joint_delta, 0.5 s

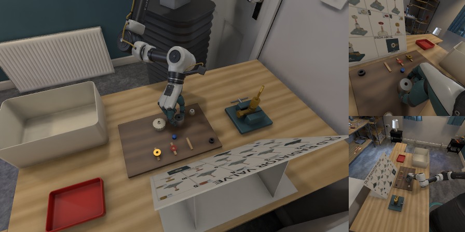R joints 2 38 105 -2 -85 101, 437 -513 37, 34 -1 -94, 6 -100 3, 22, tips 16 20 124, 15 69 125, 6 45 63, -10 43 56, -22 41 51. Torso joints 301. Base. Camera 703 -825 584, -41 45 -79, 75 67 -1

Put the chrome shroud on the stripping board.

R508508514508474502518t500488500i500513500m500499506r500497503l501497503 B500500500
